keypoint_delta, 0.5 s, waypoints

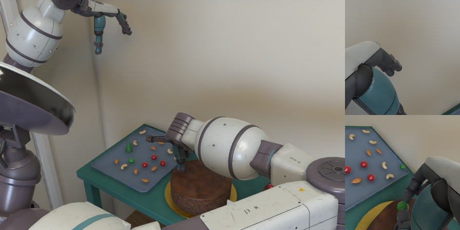R 21 783 980, 1 100 5, 18 -5 98, 5, tips 24 39 133, 27 73 135, 9 55 81. L -217 437 1245, 13 98 18, -63 22 -74, 119, tips 22 14 152, 30 -130 154, 6 -130 154. Camera 1726, -1 52 86, 100 2 0

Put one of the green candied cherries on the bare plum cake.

R501515500500499504499500495t500503499i501497499m500500501 L500500500
